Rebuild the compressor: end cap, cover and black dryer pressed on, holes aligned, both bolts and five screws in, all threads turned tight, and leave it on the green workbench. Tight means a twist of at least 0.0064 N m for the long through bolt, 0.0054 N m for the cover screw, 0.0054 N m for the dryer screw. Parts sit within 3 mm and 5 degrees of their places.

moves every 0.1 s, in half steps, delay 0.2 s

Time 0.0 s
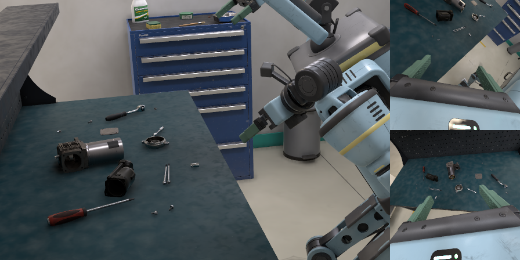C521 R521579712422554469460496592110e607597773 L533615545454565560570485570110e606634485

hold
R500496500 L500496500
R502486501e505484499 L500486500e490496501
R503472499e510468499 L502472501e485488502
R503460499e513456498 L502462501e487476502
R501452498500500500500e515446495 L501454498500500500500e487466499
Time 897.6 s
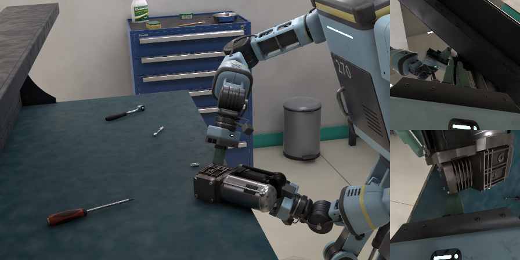C521 R507673613475591466448458426000e533608706 L531677607411463528460532414011e639661559

L501496503592538475500
L499496502559524484500
L500498500516506496486
L501500498463484511500
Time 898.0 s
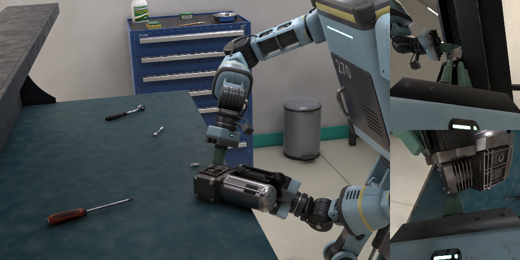C521 R507673613475591466448458426000e533608706 L532677607411464528455581462013e636661553

L499502497419466522500
L499502497402460528500
L499502497405462527500
L501502498440474515500
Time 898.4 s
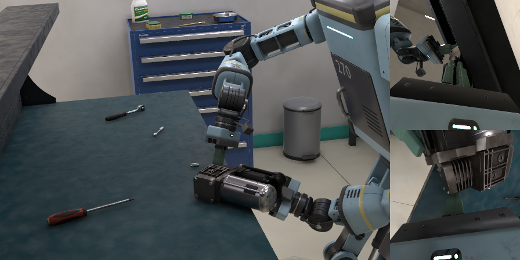C521 R507673613475591466448458426000e533608706 L531677607411463528457545422009e639661558

L500500500484492504510
L502498501536514491505
L500498496581532478500
R501500498 L498496499600540473500
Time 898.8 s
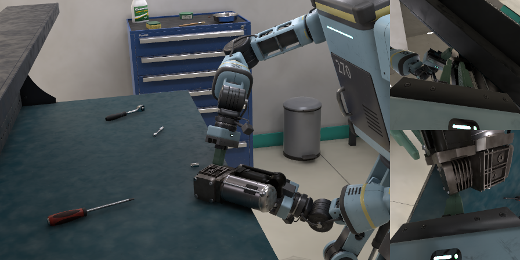C521 R507672613475591466448458426000e533608706 L532677607411464528462524411018e640660561

L501498503595538473500
L502498501560524482500
L503500499516508496486
L500500500462486512500
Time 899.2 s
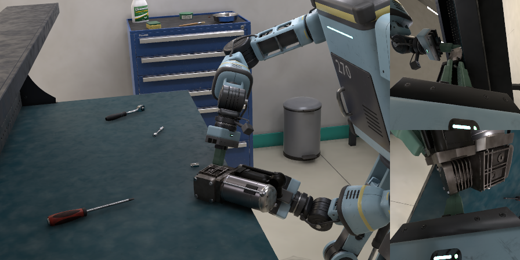C521 R507672613475591466448458426000e533608706 L532677607411464527456581461013e637661553

L498502499418468523500
L499502497403460526500
L500502496407460526500
L499500497440474518500
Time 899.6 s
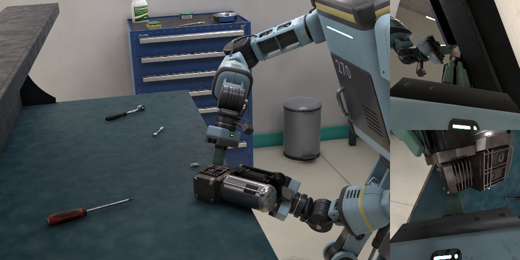C521 R507672613475591466448458426000e533608706 L531677607411464528457545422009e639661558

L500500500484492504510
L502498501537514489505
L502498501579532477500
L498498499598540472500
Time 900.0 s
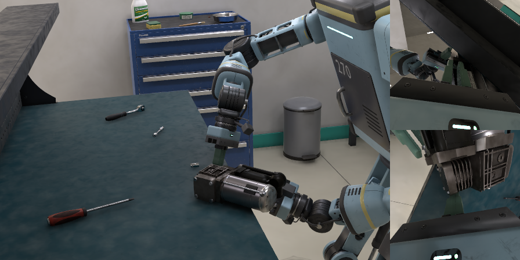C521 R507672613475591466448458426000e533608706 L532677607411463528462525411017e640661560

L501498503594538475500
L502498501560524485500
L501500498516506496486
L500500500462486510500
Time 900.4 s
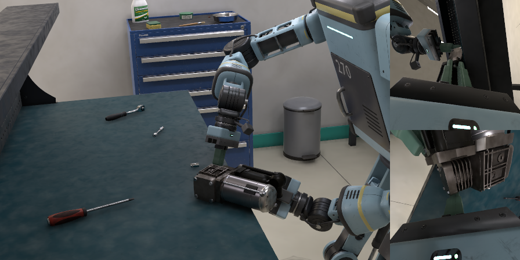C521 R507672613475591466448458426000e533608706 L532677607411463527455581461013e637661553

L498502499419468522500
L499502497402460528500
L499502497407460526500
L499500497441474516500
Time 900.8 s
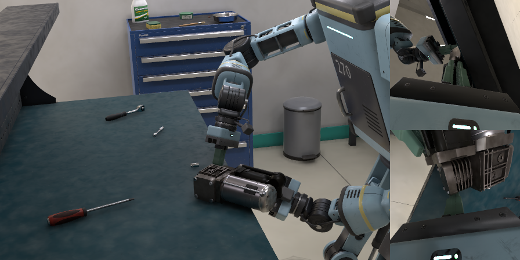C521 R507672613475591466448458426000e533608706 L531677607411464528457545422009e639661558

L500500500484492504510
L502498501536516491505
L501498498581532478500
L500496500598540472500
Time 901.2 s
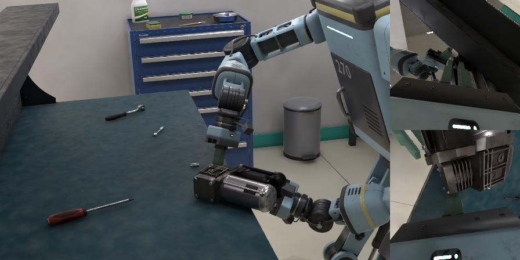C521 R507672613475591466448458426000e533608706 L532677607411463528460532414013e640661559

L501498503593538474500
L501498503559524484500
L502500501516506496486
L501500498463486511500
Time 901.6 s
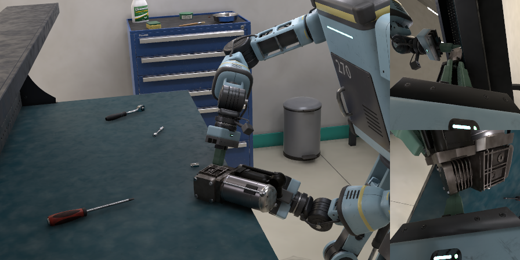C521 R507672613475591466448458426000e533608706 L532677607411464527455581461013e637661553

L499502497419468522500
L499502497402460528500
L499502497407460526500
L499500497441476516500
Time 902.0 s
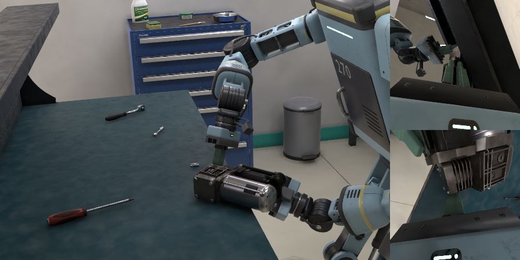C521 R507672613475591466448458426000e533608706 L531677607411464528457545422009e639661558

hold
L502500501497498501500
hold
L502498501507502500510
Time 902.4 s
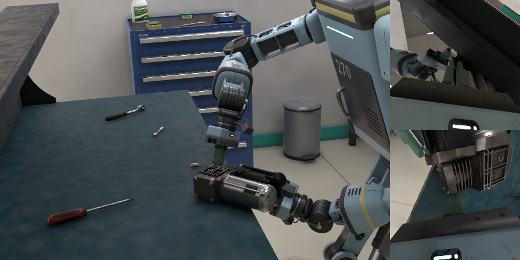C521 R507672613475591466448458426000e533608706 L531677606411464528463520409008e640660561

L502498501541516490505
L500498496580530480500
L500496500596540476500
L502498501592538475500
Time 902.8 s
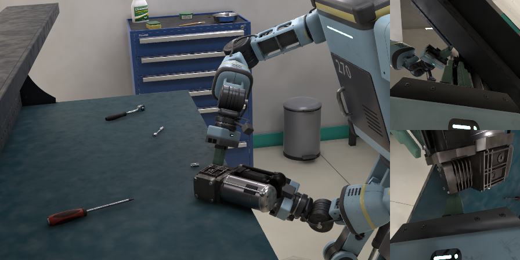C521 R507672613475591466448458426000e533608706 L532677607411463527457549425013e639661558

L502498501559524484500
L500500500516508496486
L498500499463486511500
L498502499419466522500
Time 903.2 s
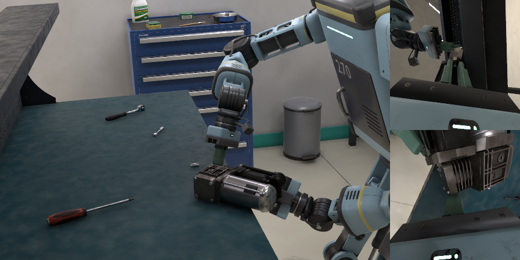C521 R507672613475591466448458426000e533608706 L532677607411463527455581462009e637661554

L498502496402458528500
L499502497406460525500
L499500497441474516500
L500500500484492504510
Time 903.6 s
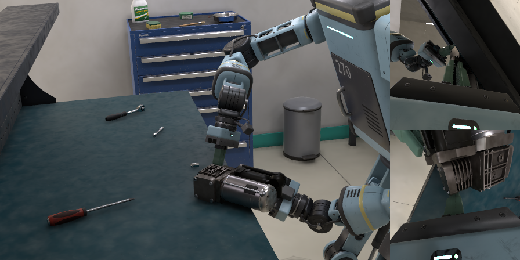C521 R507672613475591466448458426000e533608706 L531677607411463528461529413008e639661560

L502498501537514489505
L502496504581532478500
L500496500599540475500
L502498501594540475500
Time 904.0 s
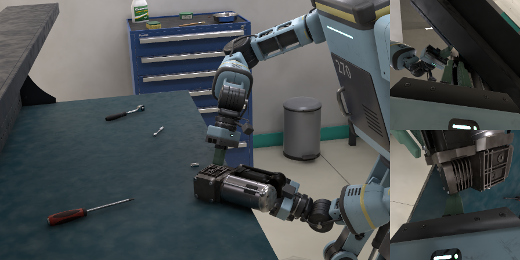C521 R507672613475591466448458426000e533608706 L532677607411463527457549424013e639661558

L502500501559526484500
L500500500515508495486
L498500499463484511500
L498502499421466523500
